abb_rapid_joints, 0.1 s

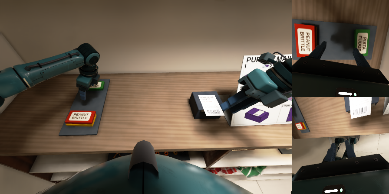R joints 25 66 -7 129 99 -97 47, 342 -253 217, 7 42 -90, 5 -91 -42, 30. L joints 75 34 -84 77 61 -95 124, 558 270 83, 8 34 -94, 99 -16 3, 85. Torso joints 458. Base. Head -1 48. Camera 108 -1 525, 67 -1 -74, -1 -100 0
T_ROB_R: MoveAbsJ [24.7,65.5,-7.1,128.6,98.5,-97.4,46.9], vmax, fine, tool0;
T_ROB_R: g_MoveTo 30.0;
T_ROB_L: MoveAbsJ [75.2,34.3,-83.9,77.2,60.9,-95.2,124.0], vmax, fine, tool0;
T_ROB_L: g_MoveTo 85.2;
Set_torso [458.4];
Set_base [0.0,0.0,0.0];
Set_head [-0.8,47.7];

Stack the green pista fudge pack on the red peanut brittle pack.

T_ROB_L: MoveAbsJ [76.4,28.4,-83.4,64.7,59.2,-90.9,115.5], vmax, fine, tool0;
Set_base [0.1,0.0,0.0];
Set_head [-0.9,47.7];
